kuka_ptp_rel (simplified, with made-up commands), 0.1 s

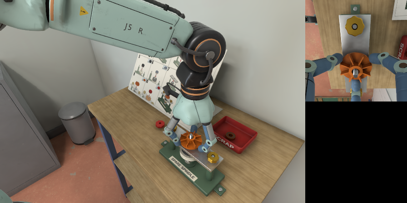R joints 25 15 90 5 65 4, 442 -200 115, 0 1 -100, 86 -52 -1, 53, tips 0 -35 146, 30 17 146, -30 17 146. Torso joints 173. Base. Camera 183 -404 486, 47 65 -59, 77 -63 -9

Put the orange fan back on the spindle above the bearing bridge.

PTP_REL {A1 -0.13, A2 0.13, A3 0.04, A4 -0.26, A5 -0.10, A6 2.92}
GRIP(38.7)
